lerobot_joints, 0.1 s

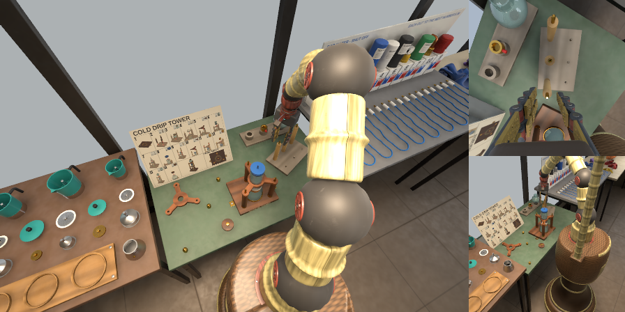R joints 29 20 31 85 0 44 30, 552 -286 183, 0 1 -100, -86 -52 0, 40. Torso joints 241. Base. Head -23 55. Camera 43 160 962, 53 -22 -82, -39 -92 0
{"j1.pos": 29.0, "j2.pos": 19.9, "j3.pos": 30.6, "j4.pos": 85.5, "j5.pos": 0.4, "j6.pos": 44.1, "j7.pos": 29.6, "grip.pos": 31, "t1.pos": 240.5, "forward.pos": 0.0, "left.pos": 0.0, "turn_left.pos": 0.0, "pan.pos": -22.8, "tilt.pos": 54.8}

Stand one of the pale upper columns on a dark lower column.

{"j1.pos": 29.0, "j2.pos": 22.4, "j3.pos": 32.4, "j4.pos": 85.0, "j5.pos": 0.5, "j6.pos": 40.1, "j7.pos": 29.6, "grip.pos": 31, "t1.pos": 240.5, "forward.pos": -0.1, "left.pos": 0.0, "turn_left.pos": 0.0, "pan.pos": -22.9, "tilt.pos": 54.9}
